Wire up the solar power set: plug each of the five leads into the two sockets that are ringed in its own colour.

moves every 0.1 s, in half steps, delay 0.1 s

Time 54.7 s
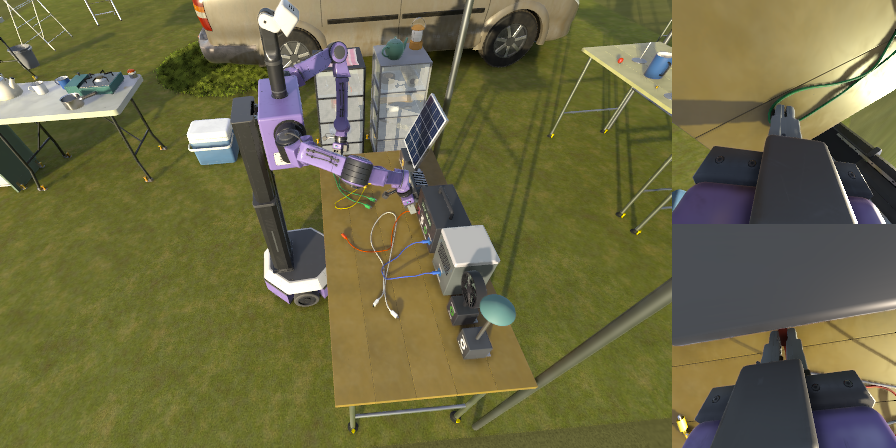C548 R577776510537593502507500400012e510673462 L491785607487591461462459417002e494658661

R530500500
R538500501
R546500503
R550500503
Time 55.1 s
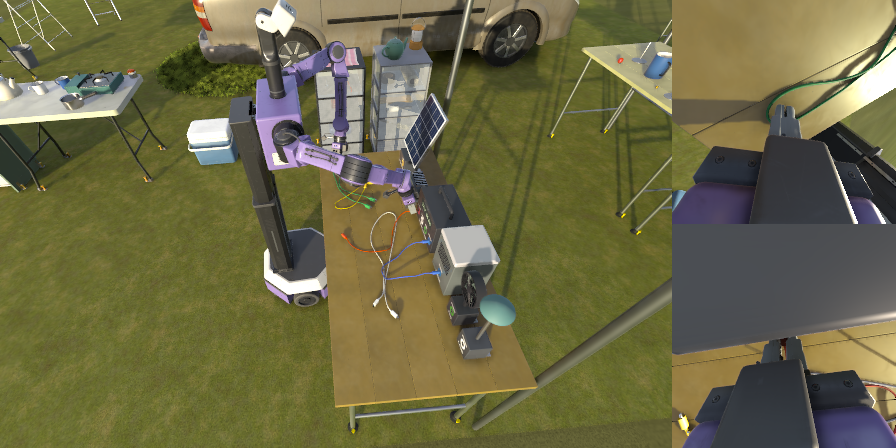C548 R578776510535594503507500400012e511674463 L490785606488591461461459417002e494658661

R542500503
R532500500501500492500 L510504503
R522500499
R514500501
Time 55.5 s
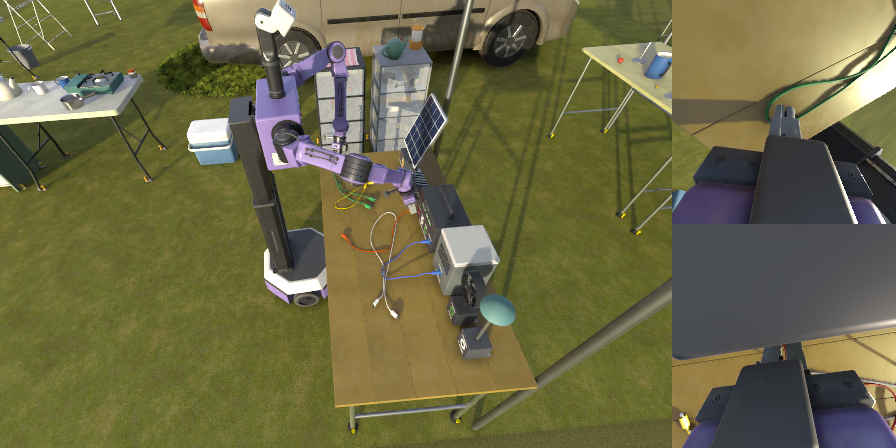C548 R578776510534594502507500400012e512673464 L490785607488591461461459417002e494658661

R512500501 L506502500
hold
R512500501
R512500501502500496500
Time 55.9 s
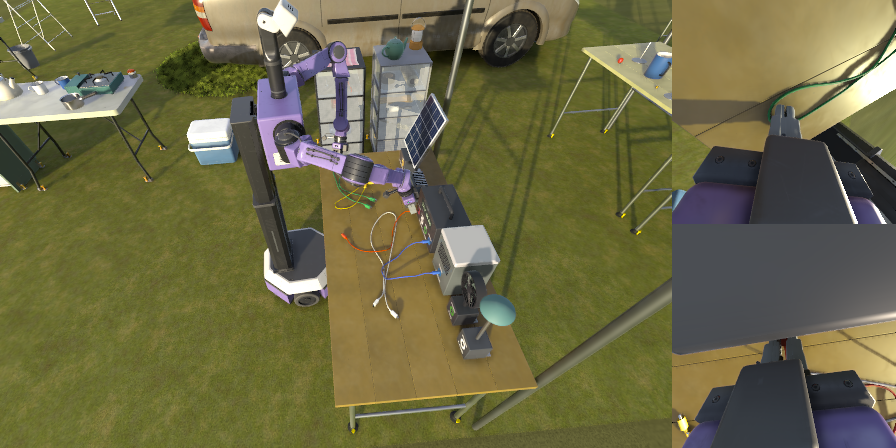C548 R578776510536593502507499400012e511673463 L491785607488591461462459417002e494658661

hold
hold
R518500501500500496500
R522500503500500494500
R530500502
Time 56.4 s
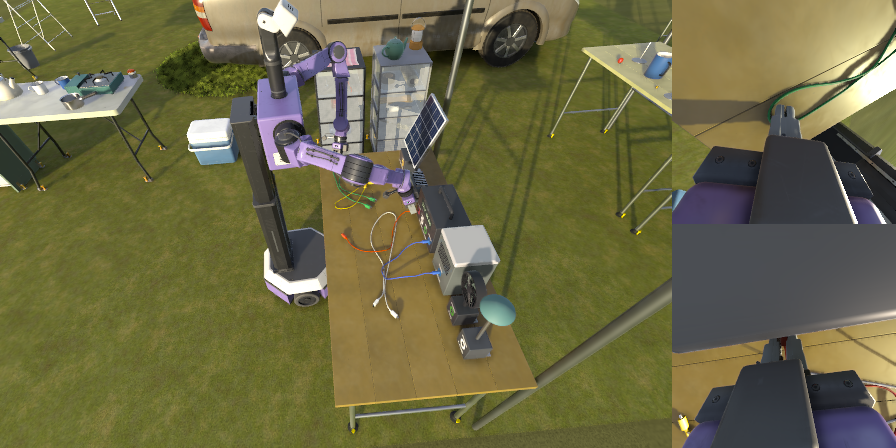C548 R578776510536593503507500400012e511673463 L491785607488591461462459417002e494658661

R538500503
R546500503e509512513
R554500504501500492500
R556504504501500484500
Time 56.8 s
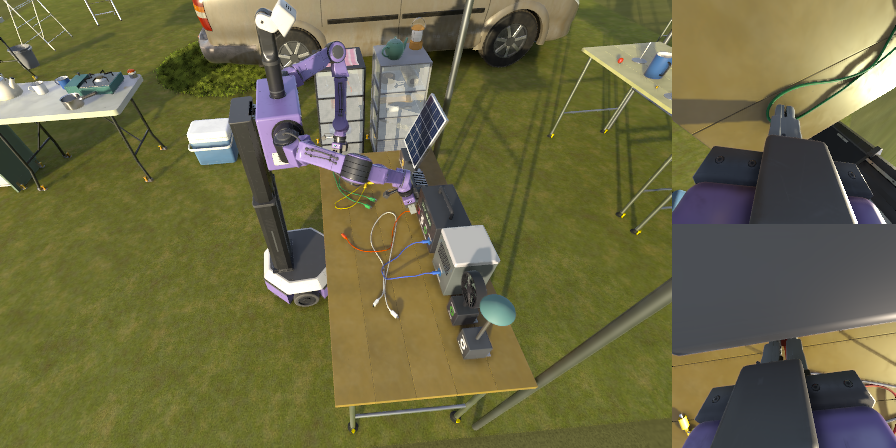C548 R578776510535594502507500400012e512674464 L490785607488591461461459417002e494658661

R556504504502500476500
R554504504501500482500
R554502504502500494500
R554500504502500504500
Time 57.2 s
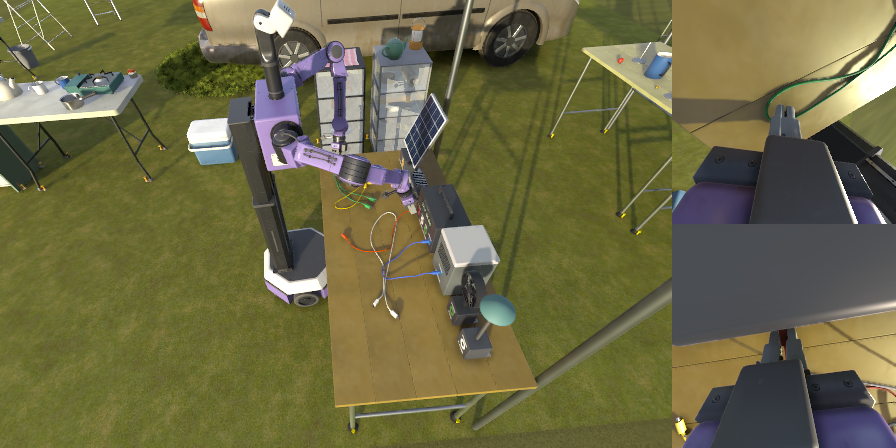C548 R578776510539592502507499400012e511674464 L490784606488591461461459417002e494658661

R554498504502500504500
R556500504501502492500
R554502506501502482500
R544504505
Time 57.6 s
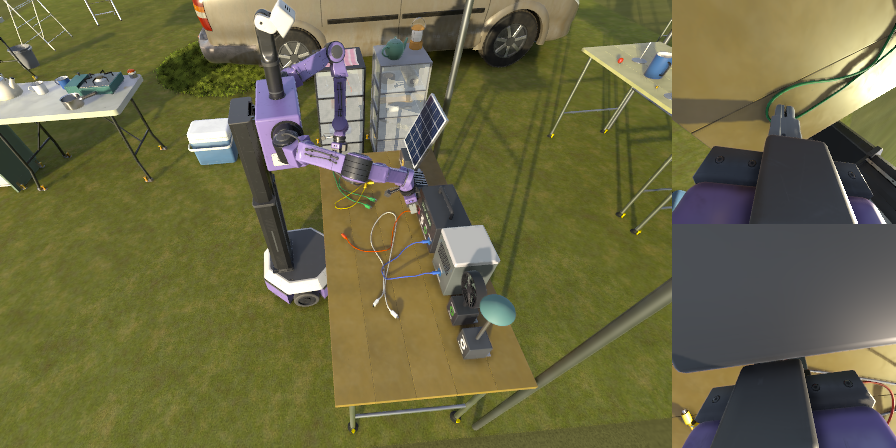C548 R578776510531595502507499400012e513673466 L490784607488591461461459417002e494658661

R526504504503500488500
R508502503
R502502502 L506502500
R500502502
